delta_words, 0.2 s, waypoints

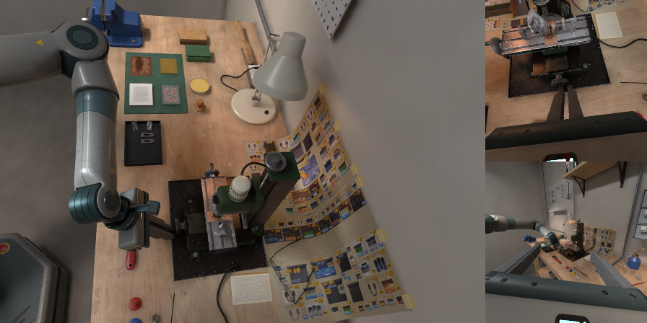R -269 479 -282, 43 7 90, 88 18 -44, 128. L -45 791 246, 49 87 9, 17 0 -98, 10. Camera 1698, 17 84 52, 98 -19 0

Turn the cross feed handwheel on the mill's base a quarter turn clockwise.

R right 0 tipaway 0 L left 1 down 6 away 7 close 1
